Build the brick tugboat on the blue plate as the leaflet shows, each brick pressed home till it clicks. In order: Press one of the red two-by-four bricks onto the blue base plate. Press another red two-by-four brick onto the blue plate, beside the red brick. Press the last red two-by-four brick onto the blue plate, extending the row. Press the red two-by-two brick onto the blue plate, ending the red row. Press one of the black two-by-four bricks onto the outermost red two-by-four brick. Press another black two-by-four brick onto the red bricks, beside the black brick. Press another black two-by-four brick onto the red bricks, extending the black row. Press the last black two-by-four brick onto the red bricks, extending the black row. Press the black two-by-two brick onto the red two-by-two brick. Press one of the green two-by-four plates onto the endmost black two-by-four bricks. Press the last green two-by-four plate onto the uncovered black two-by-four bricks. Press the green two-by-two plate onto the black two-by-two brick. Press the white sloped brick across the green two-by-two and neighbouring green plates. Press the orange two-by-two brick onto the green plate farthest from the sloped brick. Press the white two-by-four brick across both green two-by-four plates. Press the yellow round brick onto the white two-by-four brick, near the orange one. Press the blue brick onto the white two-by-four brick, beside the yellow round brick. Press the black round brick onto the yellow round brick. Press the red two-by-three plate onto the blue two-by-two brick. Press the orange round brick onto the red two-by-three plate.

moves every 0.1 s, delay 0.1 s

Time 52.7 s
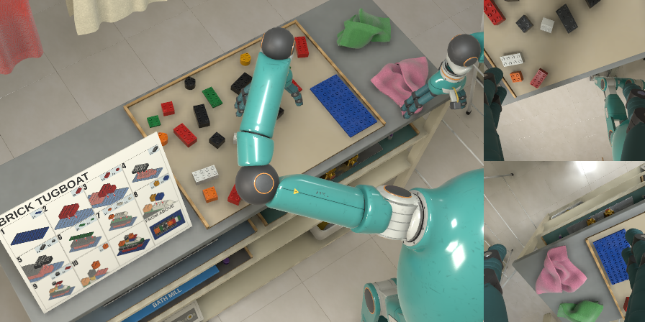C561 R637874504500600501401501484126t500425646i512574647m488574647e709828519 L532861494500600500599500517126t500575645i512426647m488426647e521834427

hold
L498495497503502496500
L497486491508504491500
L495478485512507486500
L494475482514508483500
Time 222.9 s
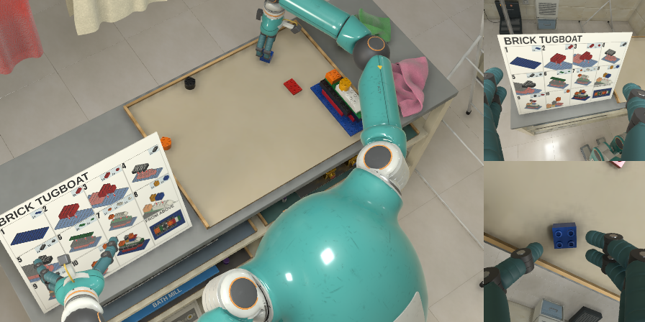C561 R537911577500600500463500407047t500467645i512531647m488532647e596857531 L433832384479558578593488534126t500575645i512426647m488426647e481848295

R499511500
R499516500
R500518500t500504500i500495500m500495500
R501515500t500512500i500488500m500488500
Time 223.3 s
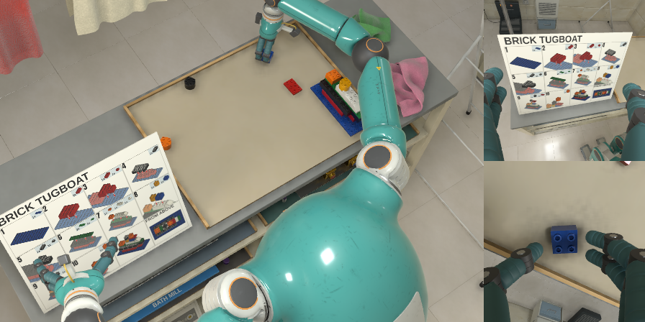C561 R537916577500600500464500407047t500468645i512531647m488532647e596859531 L433832384479558578593488534126t500575645i512426647m488426647e481848295

R500510500t500512500i500487500m500488500
R500505500i500492500
Rt500507498i500494498m500494498
Rt500518493i500486495m500487495
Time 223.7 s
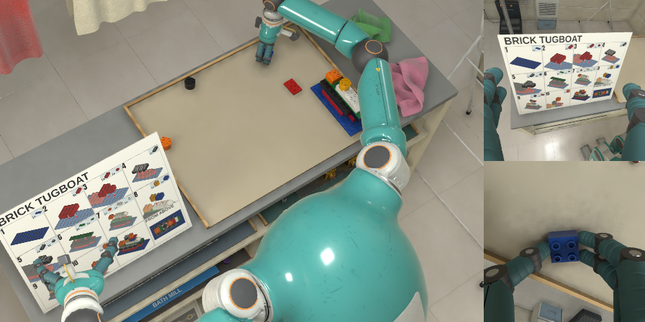C561 R537920577500600500464500407028t500477646i512522647m488522647e596861531 L433832384479558578593488534126t500575645i512426647m488426647e481848295

Rt500527486i500479491m500479491
R500499500t500527487i500479491
R501489499t500528487i500477491m500478492
R504476497501501500500e507486501
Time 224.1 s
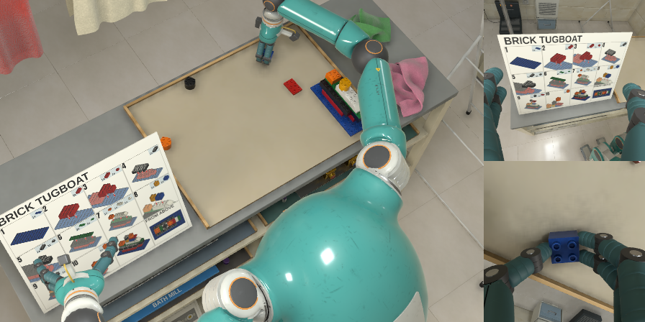C561 R537919577500600500464500407025t500479645i512521646m488521646e596861531 L433832384479559578593488534126t500575645i512426647m488426647e481848295

R515468490501505500500e523481500
R527468481500510500500e537480498
R537474474499513500500
R542481471499513500500
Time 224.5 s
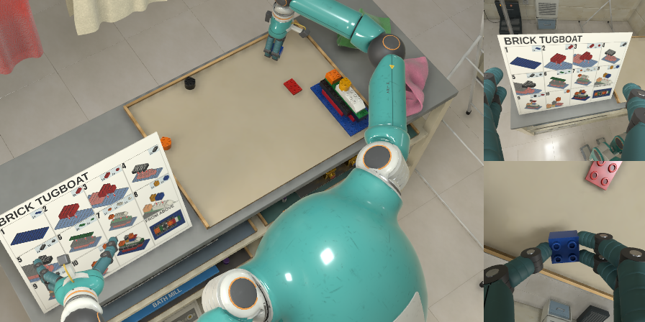C561 R547906569500600501452501412025t500479645i512521646m488521646e610852530 L433832384479558578593488534126t500575645i512426647m488426647e481848295

R543485470499513499500
R543484469499513499500
R543485469499513500500
R543485469499514500500
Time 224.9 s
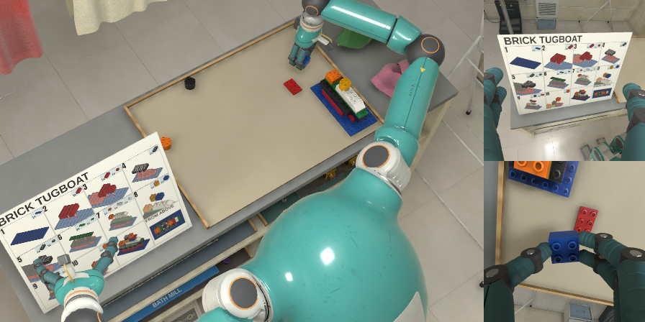C561 R563900557500600501438501421025t500479645i512521646m488521646e626846524 L433832384479558578593488534126t500575645i512426647m488426647e481848295

R543485469499514500500
R543485470499513500500
R542486471499512500500
R539488472499512500500e531476460
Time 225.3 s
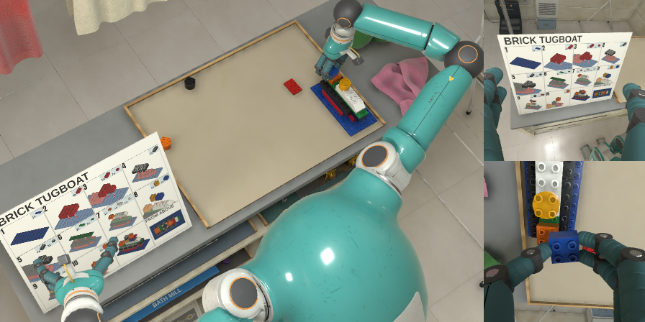C561 R580893543500600501424500435025t500479645i512521646m488521646e644833510 L433832384479558578593488534126t500575645i512426647m488426647e481848295

R533495476499510500500
R525502482499508500500
R515508490
R507511496
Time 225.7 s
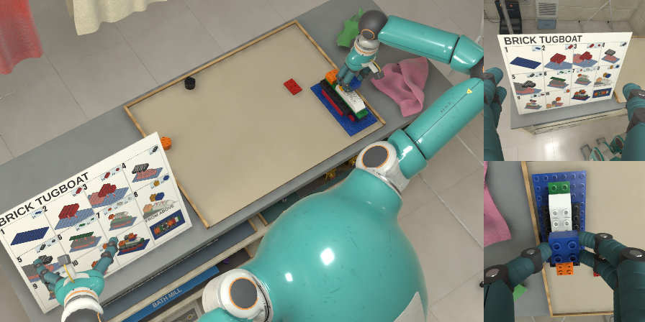C561 R593892533500600500416500446025t500479645i512521646m488521646e655824494 L433832384479558578593488534126t500575645i512426647m488426647e481848295

R502508499
hold
hold
hold
R499505501
